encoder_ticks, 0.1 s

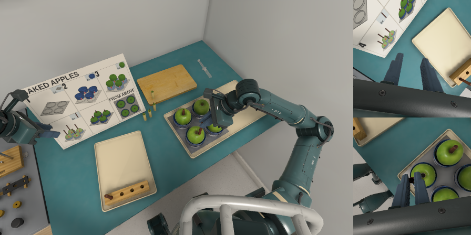R joints 99 60 -68 115 -68 86 -7, 405 -169 204, 18 45 -87, 93 -37 0, 10. L joints 120 50 -98 66 -65 95 -37, 550 331 249, 21 -31 -93, -84 -55 0, 32. Torso joints 247. Base. Camera 161 54 774, 46 -21 -86, -39 -92 2
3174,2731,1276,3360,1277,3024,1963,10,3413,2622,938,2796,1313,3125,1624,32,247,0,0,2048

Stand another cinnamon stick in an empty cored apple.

3154,2778,1284,3340,1282,3037,1901,6,3413,2622,938,2797,1312,3125,1624,32,247,0,0,2048
